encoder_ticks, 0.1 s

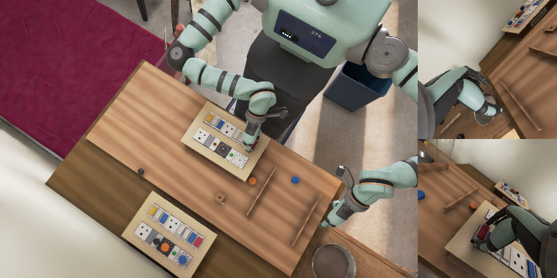R joints 74 29 -71 117 68 -108 137, 423 53 85, 0 24 -97, 100 1 0, 26, tips 13 13 105, 12 65 105, 5 38 53. L joints 69 92 -63 114 88 -64 65, 512 351 170, 1 0 -100, -100 1 -1, 36, tips 13 -6 104, 13 -73 105, 5 -37 63. Torso joints 254. Base. Camera 708 57 1107, -20 -13 -97, -55 83 0
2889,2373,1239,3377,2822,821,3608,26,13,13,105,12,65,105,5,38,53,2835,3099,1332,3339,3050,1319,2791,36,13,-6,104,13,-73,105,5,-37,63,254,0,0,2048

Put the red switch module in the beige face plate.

2885,2372,1236,3374,2815,825,3606,11,13,26,103,14,52,103,5,37,53,2835,3098,1332,3339,3050,1319,2790,36,13,-6,104,13,-73,105,5,-36,63,254,0,0,2048
